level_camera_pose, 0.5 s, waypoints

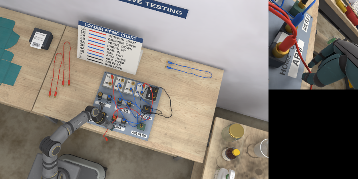R -125 1916 334, 0 100 0, 80 0 -60, 7, tips 13 25 104, 13 52 106, 5 37 62. Base. Camera 1957, 2 96 29, 100 -2 0
R469979334500600500580500440007t500500500i500500500m500500500 B500500500

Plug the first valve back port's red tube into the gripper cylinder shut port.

R469979334500600500580500440000t500507500i501489499
